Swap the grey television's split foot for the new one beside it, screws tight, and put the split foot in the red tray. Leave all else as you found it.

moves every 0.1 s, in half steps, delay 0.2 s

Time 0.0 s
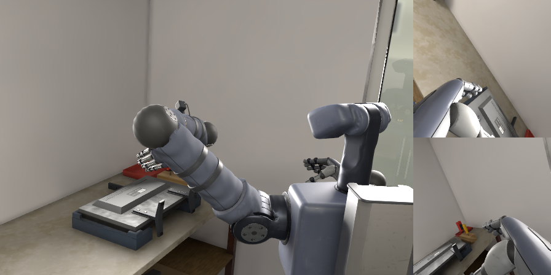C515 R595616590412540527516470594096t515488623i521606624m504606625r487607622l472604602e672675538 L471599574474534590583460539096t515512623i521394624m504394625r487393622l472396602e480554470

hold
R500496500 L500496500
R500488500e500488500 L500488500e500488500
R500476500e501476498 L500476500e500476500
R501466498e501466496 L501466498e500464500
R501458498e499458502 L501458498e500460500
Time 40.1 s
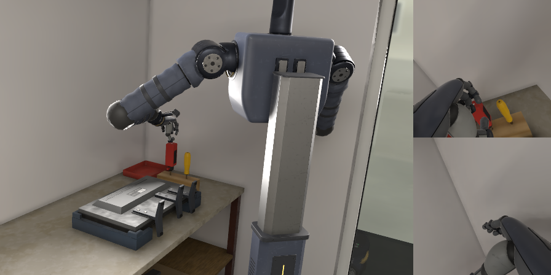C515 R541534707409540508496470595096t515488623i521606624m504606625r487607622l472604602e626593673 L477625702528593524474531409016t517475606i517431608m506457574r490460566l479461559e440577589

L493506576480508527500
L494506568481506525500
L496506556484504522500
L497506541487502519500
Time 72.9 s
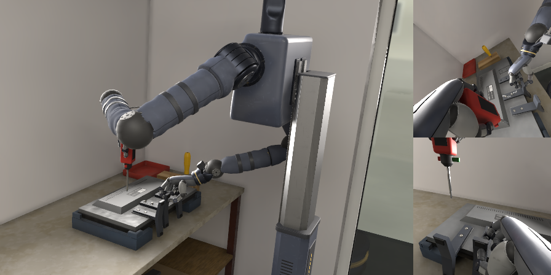C515 R476666624458580457413479545000t518536607i518557608m506545563r490543556l478542551e593609644 L444613605501600502478502402036t515478624i521427625m504427625r487431622l472431609e463567508

Rt500495501i499504500
Rt500492500i499510499m500499505r500498504l501498502
Rt500493500m500498507l500499503
Rm500498507r500498507l501498506
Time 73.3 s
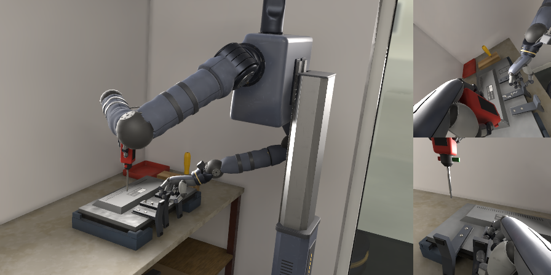C515 R476666624458580457413479545006t518532607i518561608m506545563r490543556l478542551e593609644 L444613605501600502478502402036t515478624i521427625m504427625r487431622l472431609e463567508

Rt500499499i500501500m500500506r500500504
Rm500501504r500500502l500500503
Rm500501503r500500502l500500502
hold
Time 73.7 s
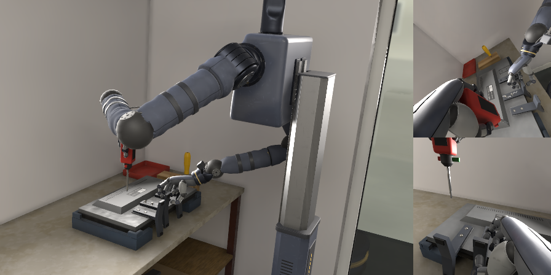C515 R476666624458580457413479545015t518525607i517569607m506542571r490541562l479539557e593609644 L444613605501600502478502402036t515478624i521427625m504427625r487431622l472431609e463567508

Rr500500502
Rr500500502l500500501
R502496501 Lt501471492
R509474510
R513452517503496499500
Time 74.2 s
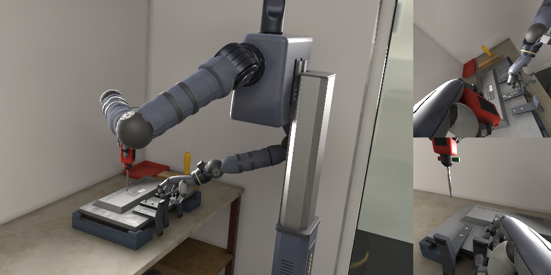C515 R476666624458580457413479545015t518526606i517569607m506543574r490541565l478539559e593609644 L444613605501600502478502402036t515478624i521427625m504427625r487431622l472431609e463567508

R501460515510486495500l501500500
R484482509520478492500
R474496508522476491500
R473502506523474489500
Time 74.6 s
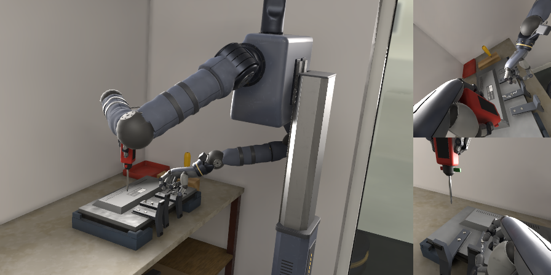C515 R477658626463583459410479538015t518526606i517569607m506543574r490541566l479539559e595609650 L444613605501600502478502402036t515478624i521427625m504427625r487431622l472431609e463567508

R473504504523472489500
R473502504522474491500
R475502504522474491500
R476502502523474489500
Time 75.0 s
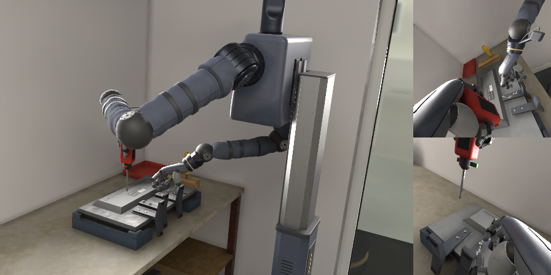C515 R472659628476591467404481518015t518525606i517569607m506543574r490541566l479539559e584609663 L444613605501600502478502402036t515478624i521427625m504427625r487431622l472431609e463567508

R476506502523474489500
R476508502522474491500
R478518503522474491500
R480526504522474491500
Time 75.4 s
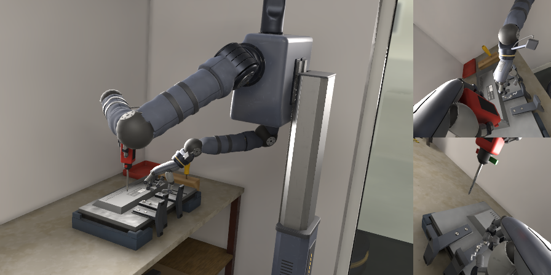C515 R467661629490598482401488494015t518525606i517569607m506543574r490541566l479539559e570608672 L444613605501600502478502402036t515478624i521427625m504427625r487431622l472431609e463567508

R484528505518480491500
R487522506513484494500
R492516504509488497500
R496510501507492498500
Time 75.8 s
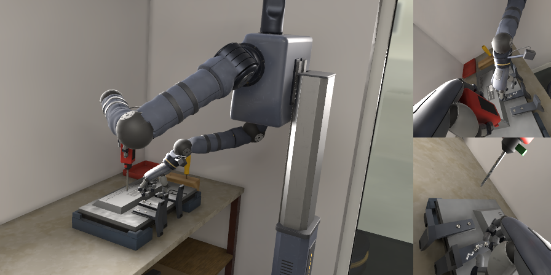C515 R463666631498600496403497476015t518525606i517569607m506543574r490541566l479539559e558605675 L444613605501600502478502402036t515478624i521427625m504427625r487431622l472431609e463567508

R500506500
hold
hold
R494508500t500505500i500495500
R488518498
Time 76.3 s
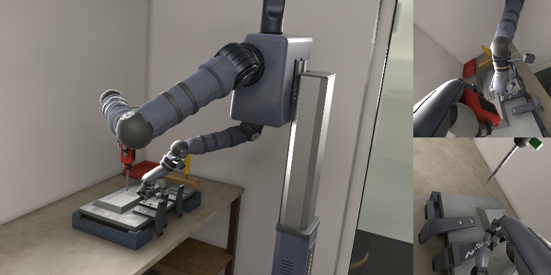C515 R462668631500600500404500471015t518525606i517569607m506543574r490541566l479539559e555604675 L444613605501600502478502402036t515478624i521427625m504427625r487431622l472431609e463567508

R492520497i501495500
R498516499
R501508498t500501500i500499500
Rt500499499i500498499
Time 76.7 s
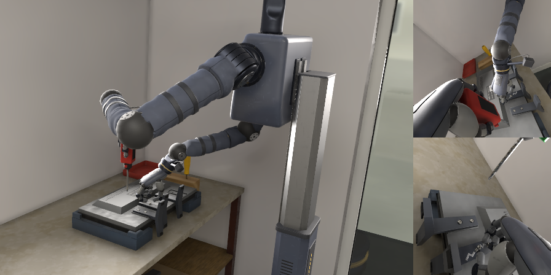C515 R460671631500600500404500471009t518530606i518564608m506543574r490541566l479539559e553604674 L444613605501600502478502402036t515478624i521427625m504427625r487431622l472431609e463567508

R502500501t500500501i499500500
Rt500501500i500498500
Ri500497501
Rt500505500i501495500
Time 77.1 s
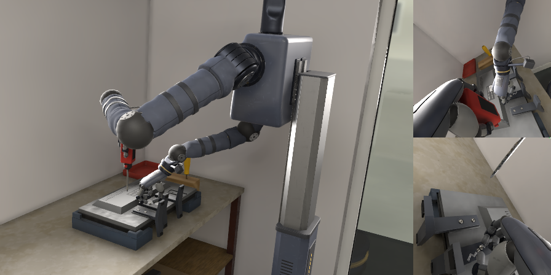C515 R460672631500600500404500471007t518530606i518562607m506543574r490541566l479539559e553604673 L444613605501600502478502402036t515478624i521427625m504427625r487431622l472431609e463567508

Ri501495500
Ri501495500
Rt500502500i500495500
Rt500502500i500495500
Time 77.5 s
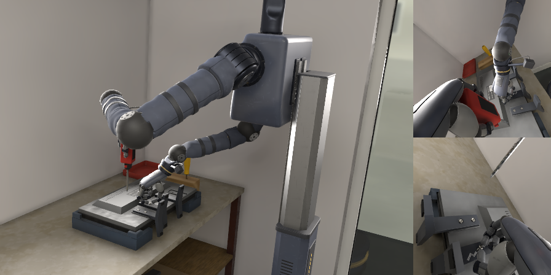C515 R460673631500600500404500471002t518534606i518559608m506543574r490541566l479539559e553604673 L444613605501600502478502402036t515478624i521427625m504427625r487431622l472431609e463567508

Rt500498500i500499500
Rt500500498i500498498m500500499r500500499l500500499
Ri500499498m500500497r500500497l500500498
Rt500502499i500498499l500500497
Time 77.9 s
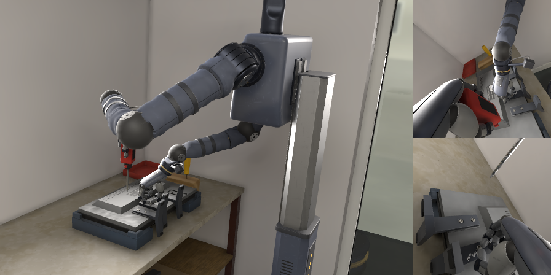C515 R460672631500600500404500471000t517536607i519554608m507543574r490541566l479539559e553604673 L444613605501600502478502402036t515478624i521427625m504427625r487431622l472431609e463567508

Rm500500497r500500497
Rm500500497l500501498
Rt500502500i500498500r500501498
hold
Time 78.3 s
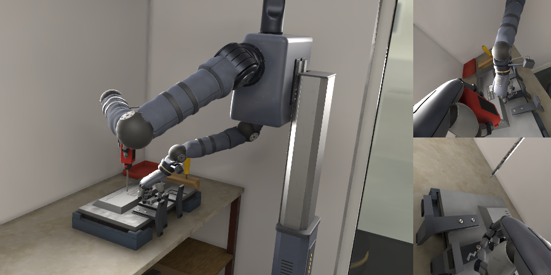C515 R460673631500600500404500471000t517535606i519553607m507543571r490541563l479539557e553604673 L444613605501600502478502402036t515478624i521427625m504427625r487431622l472431609e463567508

hold
Rt500499500i499503500m500500501r500500501l500499501
Rt500495502i499508500m500500502r500500502l500499503 Lt502471491r501505499
Rt500493502i498512501l501498503
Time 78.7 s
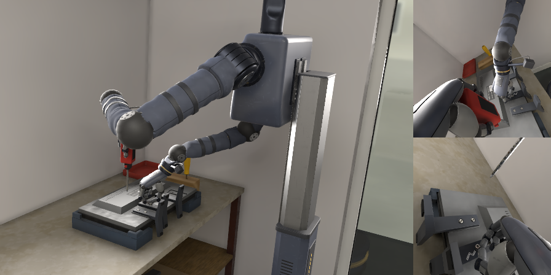C515 R460673631500600500404500471000t517537606i519551607m507543569r490541561l479540555e553604673 L444613605501600502478502402036t515478624i521427625m504427625r487431622l472431609e463567508

Rm500500502r500500502
Rt500497499m499500502r500500502l500500502
Rm499500502
Rm500500502r500500502
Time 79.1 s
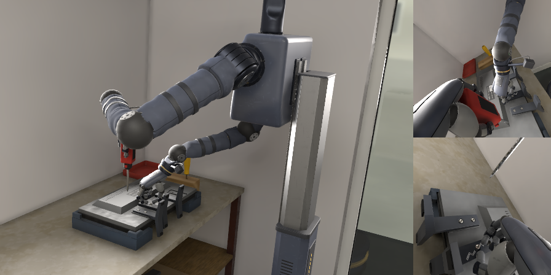C515 R460673631500600500404500471005t517532607i518561608m507543570r490541563l479539558e553604673 L444613605501600502478502402036t515478624i521427625m504427625r488431622l472431609e463567508

Rm500500502r500499501
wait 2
R502500494
R504500489
hold
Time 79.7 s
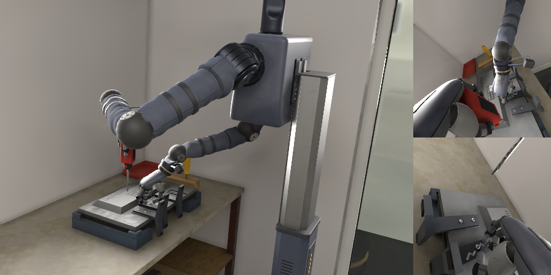C515 R460673631500600500404500471008t517530606i518564608m506543574r490540566l478539560e553604673 L444613605501600502478502402036t516478624i521427625m504427625r488431622l472431609e463567508

hold
R502498501
hold
Rt500504500i501495499
Rt500505500i501494499 Lt500471491
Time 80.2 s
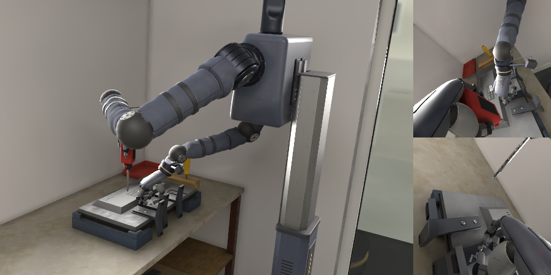C515 R461672629500600500404500471008t517530606i518564608m506543574r490540566l478539560e553604672 L444613605501600502478502402036t516478624i521427625m504427625r488431622l472431609e463567508

hold
Ri500495500
Rt500501500i500495500
Rt500502500i500495500
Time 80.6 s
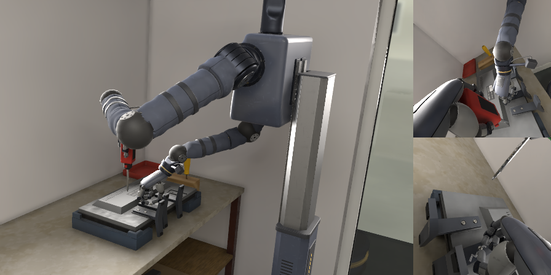C515 R461672629500600500404500471001t517534606i518559608m506543574r490540566l478539560e553604672 L444613605501600502478502402036t515478624i521427625m504427625r488431622l472431609e463567508

Rt500501500i500495500
Rt500500499i500499499l500500499
Rt501501499i501498498m500500497r500500497l501500497
Rt501503499i501497498
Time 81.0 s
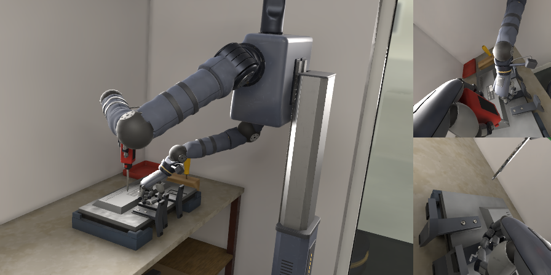C515 R461672629500600500404500471000t517536607i519554609m506543574r490540566l478539560e553604672 L444613605501600502478502402036t515478624i521427625m504427625r488431622l472431609e463567508

Rm500500497r500500497l501500497
Rm500500497r500500497
Rm500500497l500501498
R500498500r499501498
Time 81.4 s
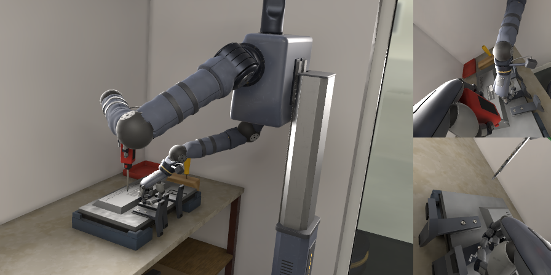C515 R461672629500600500404500471000t518535606i519554608m506543571r490540563l479539557e553604672 L444613605501600502478502402036t515478624i521427625m504427625r488431622l472431609e463567508

R501484504
R502468513
R516470539e517488544
R535482566
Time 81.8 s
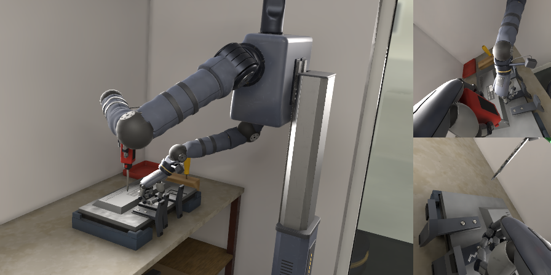C515 R461671630500600500404500471000t518536606i519554608m506543568r490541560l479540555e553604673 L444613605501600502478502402036t515478624i521427625m504427625r488431622l472431609e463567508

R545494580
R547498581500498500500
R538500570
R527500551
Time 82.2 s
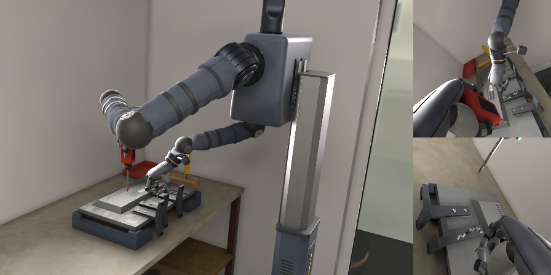C515 R467667642500600500404500471000t518536606i519554608m506543568r490541560l479540555e560601684 L444613605501600502478502402036t515478624i521427625m504427625r488431622l472431609e463567508

R516508528
R506514513
R503512503501500498500 Lt499471491i499517496m501509497
hold
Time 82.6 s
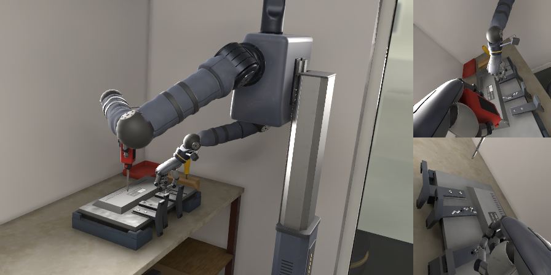C515 R473667654499600500405499470000t518536606i519554608m506543568r490541560l479540555e567598693 L444613605501600502478502402036t515478624i521427625m504427625r488431622l472431609e463567508

hold
hold
R499504497
R499510496
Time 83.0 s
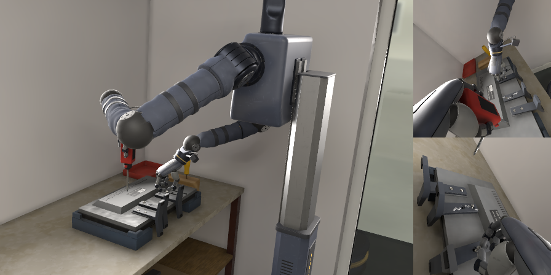C515 R473669654500600500405500470000t518536606i519554608m506543568r490541560l479540555e567598692 L444613605501600502478502402036t515478624i520427625m505427625r488431622l472431609e463567508

R501514498
R501516503
hold
hold
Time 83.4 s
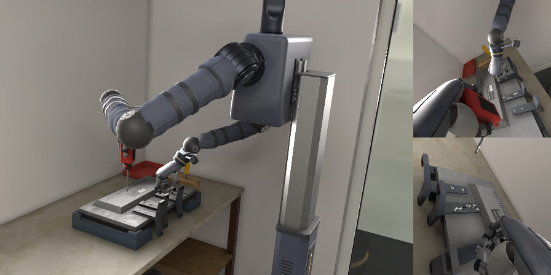C515 R473670654500600500405500470000t518536606i519554608m506543568r490541560l479540555e566598691 L444613605501600502478502402036t515478624i520427625m505427625r488431622l472431609e463567508

hold
Rt500501499i500499499
Rt500500499i500499500
Rt500498500i500502500
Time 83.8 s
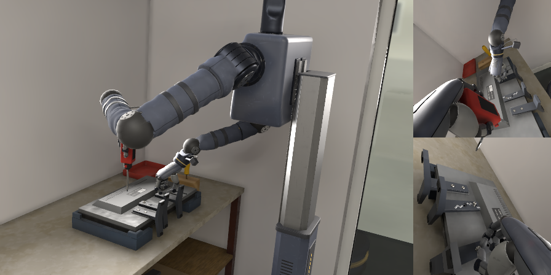C515 R473672654500600500405500470000t518536606i519554608m506543568r490541560l479540555e566599691 L444613605501600502478502402036t515478624i520427625m505427625r488431622l472431609e463567508

Rt500497501i500503500
Rt500494501i499508500m500500501r500500501l500500501
Rt500497500i499508500m500500503r500500502l500500502
Rm500500505r500499503l500499503
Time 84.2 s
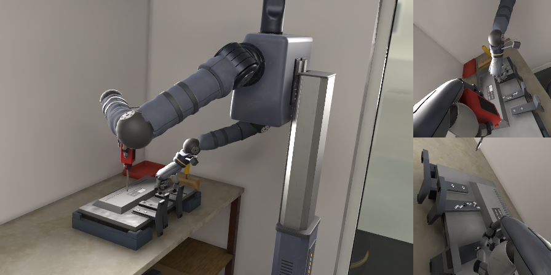C515 R473672654500600500405500470001t518533607i519556608m506543568r490541560l479540555e566599691 L444613605501600502478502402036t515478624i520427625m505427625r488431622l472431609e463567508

Rr500499503l501499503
Rm500500503r500500502
Rr500500502l500500502
Rr500500502l500500501
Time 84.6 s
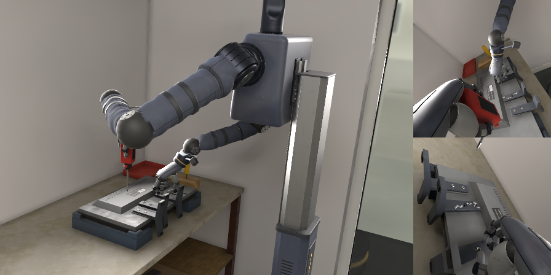C515 R473672654500600500405500470007t518531606i518563608m506543573r490540564l479539558e566599691 L444613605501600502478502402036t515478624i520427625m505427625r488431622l472431609e463567508

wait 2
R496480494
R485464482
R466474463
R447492444
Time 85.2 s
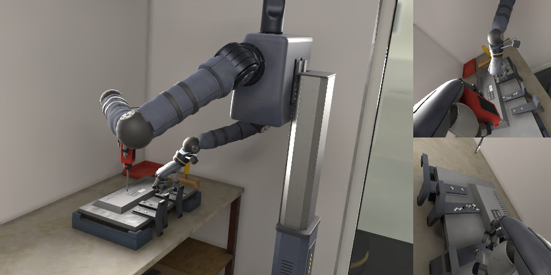C515 R472669653500600500405500470007t518531606i518563608m506543574r490540566l478539559e566598691 L444613605501600502478502402036t515478624i520427625m505427625r488431622l472431609e463567508

R441500436
R444500439
R455500451
R468500464
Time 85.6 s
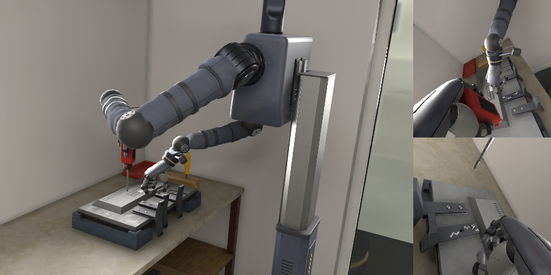C515 R461667642501600500405501470007t518531606i518563608m506543574r490540566l478539559e556601684 L444613605501600502478502402036t515478624i520427625m505427625r488431622l472431609e463567508

R480504477
R488506485
hold
hold
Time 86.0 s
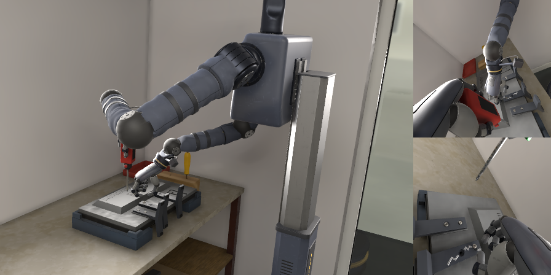C515 R455668634501600500405501470007t518531606i518563608m506543574r490540566l478539559e548601676 L444613605501600502478502402036t515478624i520427625m505427625r488431622l472431609e463567508

hold
hold
R499510496i499500500 Lt501471491m500509497r501506498
R499518491
R498520493
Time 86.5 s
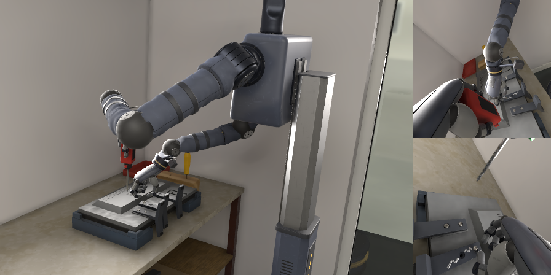C515 R454668634500600500405500470007t518531606i518563608m506543574r490540566l478539559e548601675 L444613605501600502478502402036t515478624i520427625m505427625r488431622l472431609e463567508

R499516497
hold
R502502501
hold
